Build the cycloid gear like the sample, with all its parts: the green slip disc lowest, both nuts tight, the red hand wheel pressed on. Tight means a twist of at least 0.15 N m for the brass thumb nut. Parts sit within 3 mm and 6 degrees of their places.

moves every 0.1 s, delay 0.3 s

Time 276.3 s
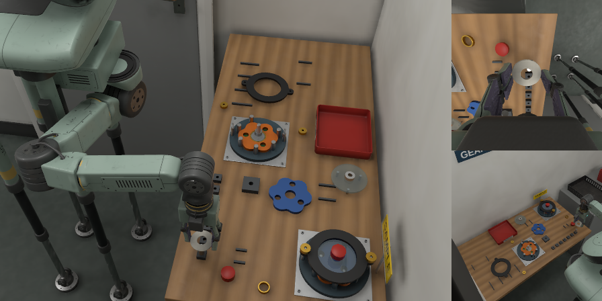C549 R484753410500600499401500515055e396707425

R520501551
R520500551
R520500551
R520500551
R520500551
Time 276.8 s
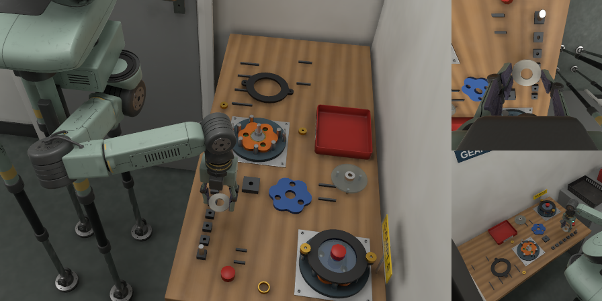C549 R495753438500600499401500515055e406702423

R520500551e543502498
R519500550e545504500
R519501550e546498505
R520500551e551504506
R520500550e552505510
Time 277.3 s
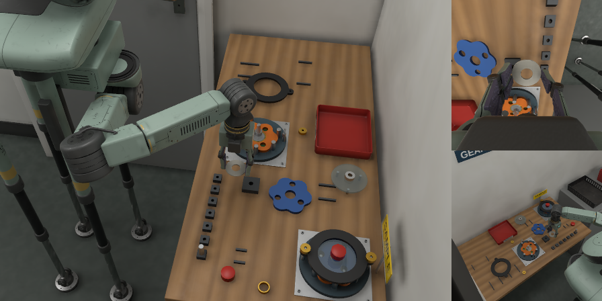C549 R505753466500600499401500515055e426698423

R520500550e549497516
R519500549e546494520
R518501547e548507519
R514508536e539514515
R510516525
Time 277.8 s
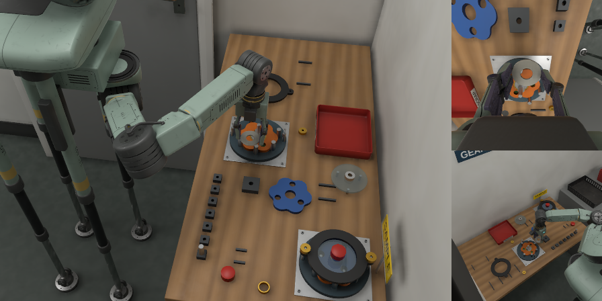C549 R516753494500600500401500515055e454698429

R505522513
R501525504
R500521501
R500514501
R500507501
